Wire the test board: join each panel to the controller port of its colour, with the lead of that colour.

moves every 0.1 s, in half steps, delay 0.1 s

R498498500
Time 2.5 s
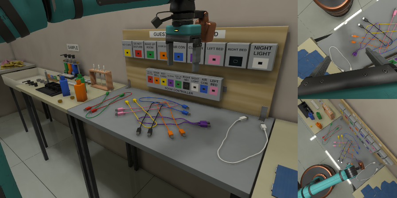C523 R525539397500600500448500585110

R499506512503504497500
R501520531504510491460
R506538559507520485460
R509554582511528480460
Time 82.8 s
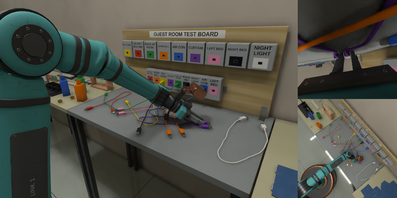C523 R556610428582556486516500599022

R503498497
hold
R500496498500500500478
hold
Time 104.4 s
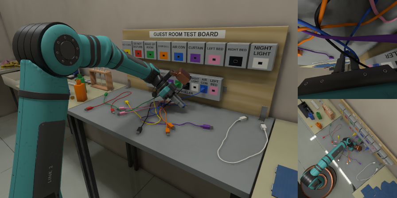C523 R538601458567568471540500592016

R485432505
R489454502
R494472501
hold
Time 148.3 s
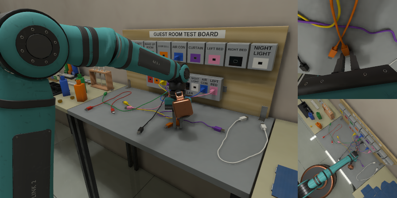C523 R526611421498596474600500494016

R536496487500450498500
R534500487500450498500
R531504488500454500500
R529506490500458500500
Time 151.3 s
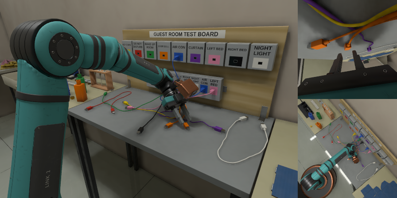C523 R535605422539565434586500551032

hold
R498498498498500500500
hold
hold
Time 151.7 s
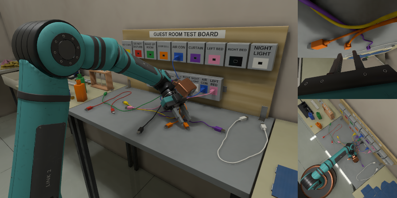C523 R535604422541562433586500551032

hold
R500498498
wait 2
R504506499502504500504
R508516500502506500500
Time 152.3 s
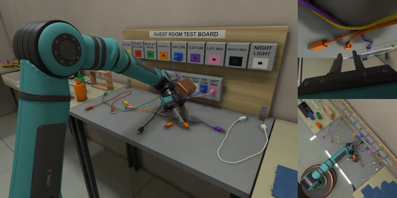C523 R535605422541561432586500551032

R510524502502508500500
R506528501
R502522498
R500514498
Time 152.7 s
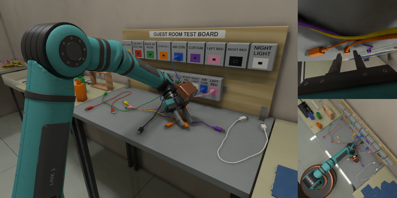C523 R536609423538562431588500548036

R500506498
R500502498
hold
hold
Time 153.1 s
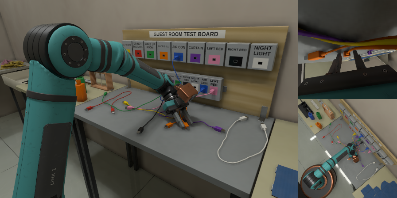C523 R537610422538562431588500548036

R498498498
hold
hold
R498498500
R498498502500500500464
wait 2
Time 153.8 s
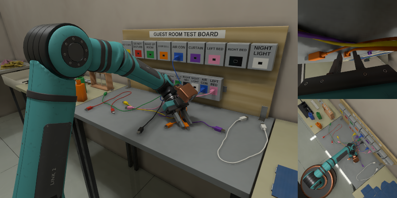C523 R536611423538562431588500548022

hold
hold
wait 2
R497484503502500500500
R494468509505500503500
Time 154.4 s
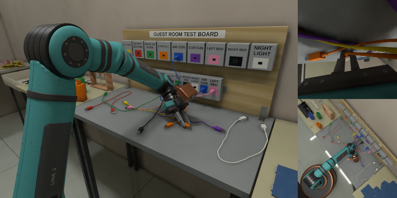C523 R536610423538562431588500548016

R491450514509500504500
R488436518511498506500
R490428518511492506500
R490424516509486506500
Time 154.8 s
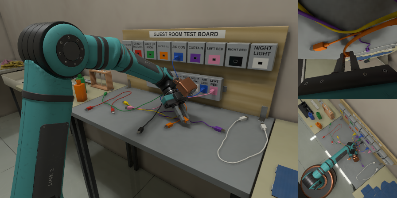C523 R535602426537567435587500549016

R493428515507482504500
R495434511505482503500
R498448508504484501500
R499462506
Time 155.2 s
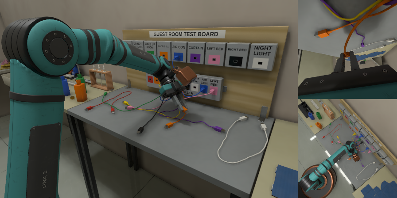C523 R534592428540569440583500556016

R500478502502494500500
hold
R498494498500498500500
hold
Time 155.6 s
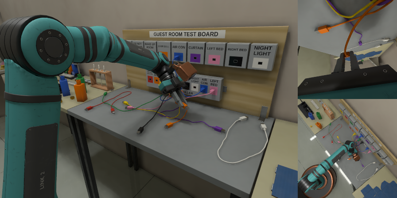C523 R534589429542570443581500559016

hold
hold
R490484506500494500500
R482470518500486500500
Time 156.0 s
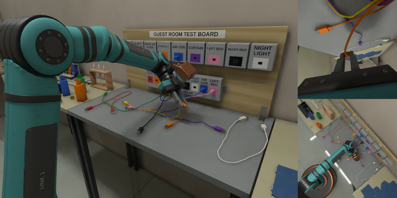C523 R534588429543570443580500560016

R468464536498472498500
R459468548497462495500
R451478555497454495500
R448484560497450495500
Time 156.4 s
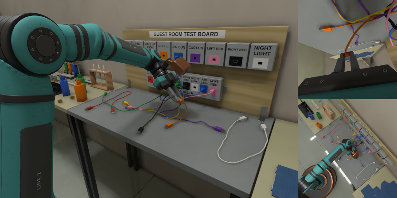C523 R528584436554568450568500574016

R445488562499450496500
R445492564499450496500
R445494564499450496500
R445494564499450496500
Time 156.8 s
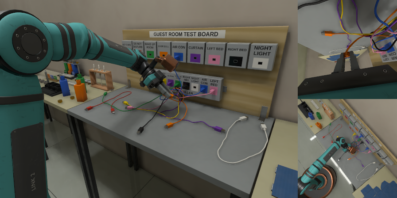C523 R520583446566566464548500588016

R443496563499450496500
R443496565499450496500
R441496565499448496500
R440496567501448496500
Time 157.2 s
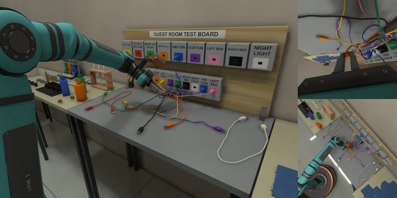C523 R511582456575564483522500598016

R440496567501450496500
R440498567501450494500
R444496570501450494500
R447496572503448495500
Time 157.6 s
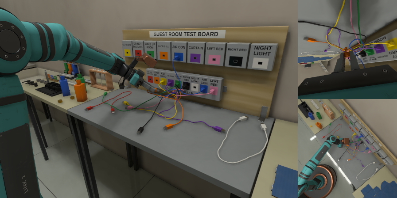C523 R502582468579561505493501600016

R454498578503448497500
R462500582503450497500
R475502587503450497500
R487504587503450497500
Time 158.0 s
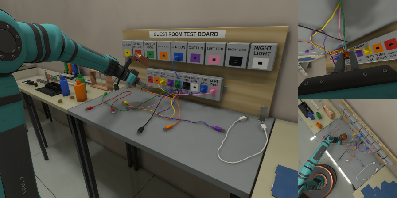C523 R495582481576559527466501594016

R499506588505448497500
R508506586505448495500
R516506583505450495500
R523506581505450495500
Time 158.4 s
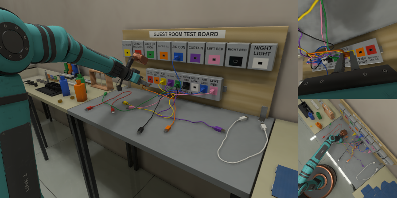C523 R494584495566557549441501580016

R532508577505458497500
R535508571504466499500
R535506557504478499500
R526504541
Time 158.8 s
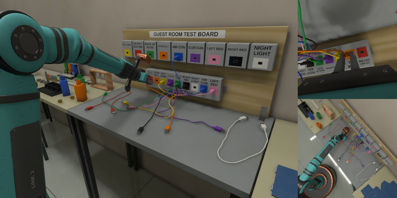C523 R499586508554555563424501565016

R518500522
hold
R503496503
hold
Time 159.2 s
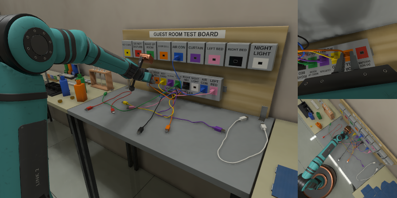C523 R502587512552554566422500562016

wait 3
R505496505
R510496512
R514498519
R516498520
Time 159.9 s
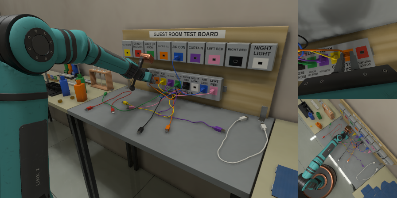C523 R504586514552554566422500562016

R513496515
R510496510
hold
hold
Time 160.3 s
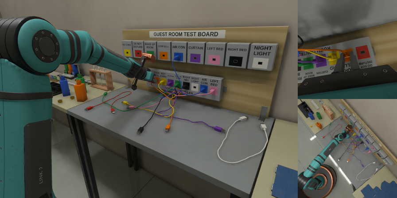C523 R505587516552554566422500562016

hold
hold
hold
R505496505
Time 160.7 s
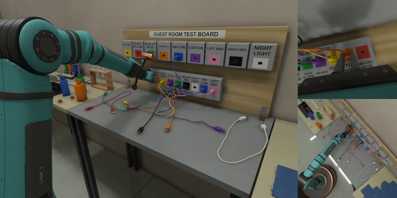C523 R506587517552554566422500562016

R508496508
R512496513
R513494515502500498500
R513496515
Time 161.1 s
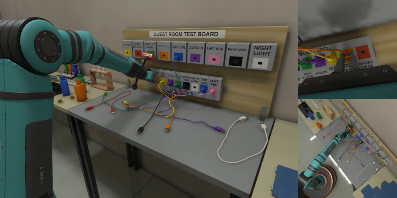C523 R506587517552555565422500562016

R512496513
hold
hold
R503496503
R498496498502498500500
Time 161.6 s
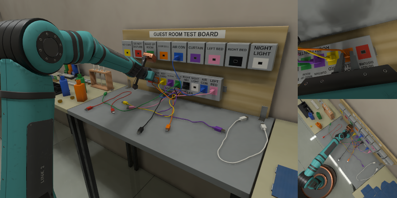C523 R507587518553555565422500563016

R497496495
hold
hold
hold
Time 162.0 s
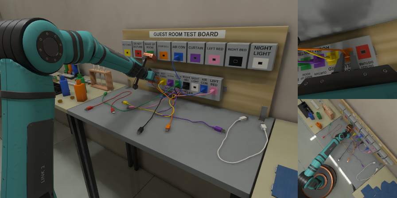C523 R507587518552554566422500562016

hold
hold
R499496496500500500511
hold
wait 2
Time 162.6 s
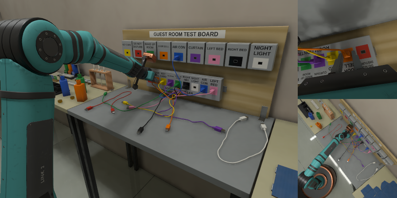C523 R507587518552554566422500562027

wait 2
R489482485
R476472468
R458468438
R446474412
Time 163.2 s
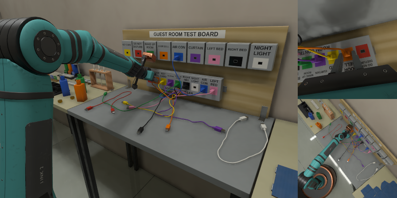C523 R505584515552554566422500562027

R442480393498500502500
R450476384495500503500
R470458385
R492438390495502503500
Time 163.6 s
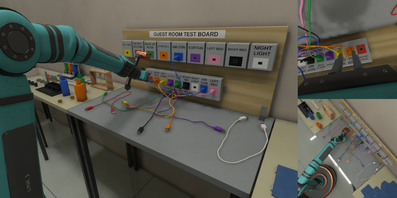C523 R497581501552555565422500562027

R517418403
R535406416495502503500
R551400425
R558398433497500503500
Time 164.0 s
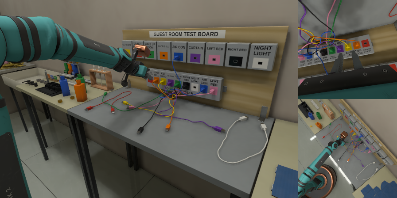C523 R498570485552557564422500563027

R567400445497500503500
R578402460497500503500
R590418489495500503500
R599434516
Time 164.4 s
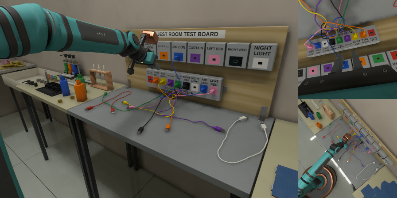C523 R509554476550559563422500563027

R597458542
R586476556498502502500
R565490551
R543498538
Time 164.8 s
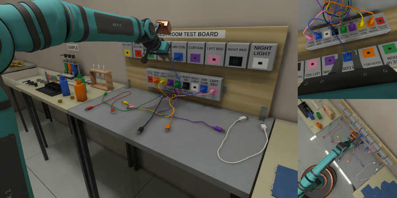C523 R524546481549562561422500563027

R522498521
R510496510502500498500
hold
hold
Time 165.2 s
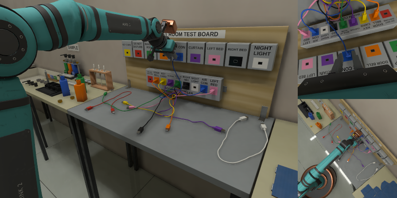C523 R530546486550562561423500563027

hold
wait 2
R505498505
R513500513
R522502523
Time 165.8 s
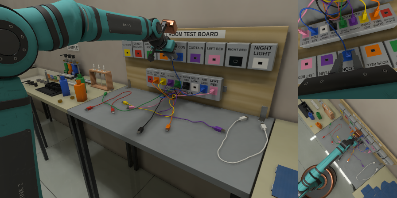C523 R530546487550561561423500563027

R525502528
R521500525
R518500520
R512498511
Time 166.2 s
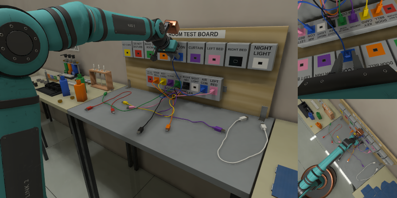C523 R534547491550562561423500563027

R507496504
R502498500
hold
R500498498500500500473
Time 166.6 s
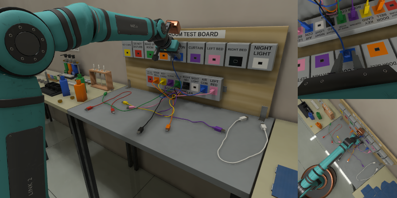C523 R535547493550562561423500563027

hold
hold
hold
hold
hold
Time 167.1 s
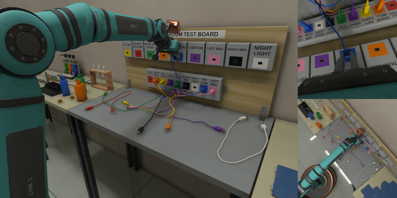C523 R535548493550562561422500563016

R504496501
R507496506
R510496510
R513496513502500498500
R515496516
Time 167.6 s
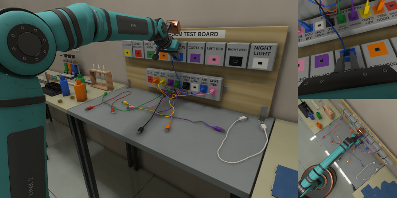C523 R536547493549563561422500563016

hold
hold
R510498510
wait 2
R503498503
R497498495502500498500
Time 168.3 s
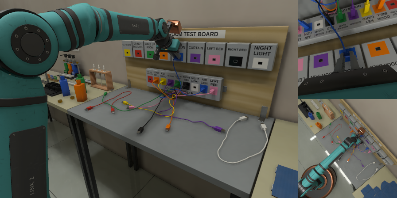C523 R536547494549563561422500563016

R497498493
hold
R497498493500500500500
hold
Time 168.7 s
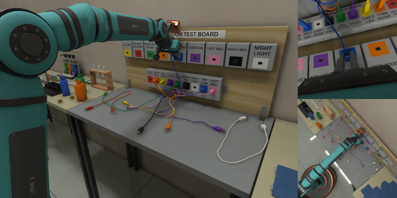C523 R536547494550561561422500563016

hold
R497498495498500502511
hold
hold
R499496496500500500500
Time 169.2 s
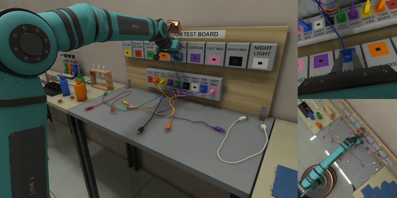C523 R536548494549562561422500563027

hold
hold
hold
R489482483
R475470466500502500500
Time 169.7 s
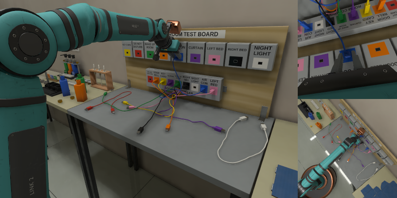C523 R536548493549562561422500563027

R455468435500506500500
R441476407500510500500
R438484384500514502500
R444490371500518502526
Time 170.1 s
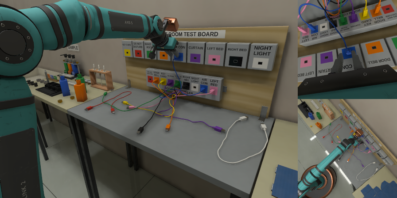C523 R529544483551562559424500566027

R466500366498520502500
R491512365498522502500
R526528375498522502500
R554542385498522502500
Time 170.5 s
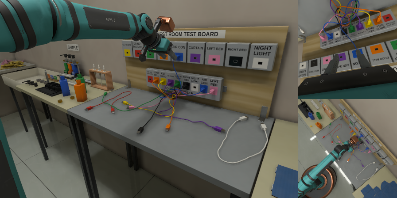C523 R524544465556563554431500572053

R580554399498522502500
R594562410498522502500
R599564415498522502500
R600564418498522502500
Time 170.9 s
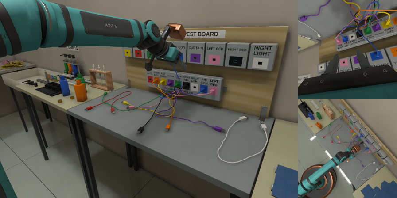C523 R537553446562564545441500581053

R600566418498522502500
R602566420498522502500
R602566420500522500500
R602566420500522500500
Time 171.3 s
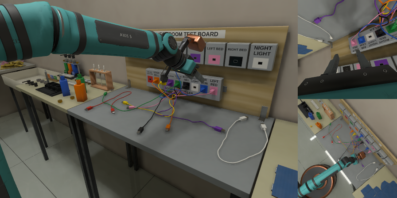C523 R551563435566565538450500587053

R603566424500522500500
R605568431498522502500
R608572448498522502500
R609578469498522502500
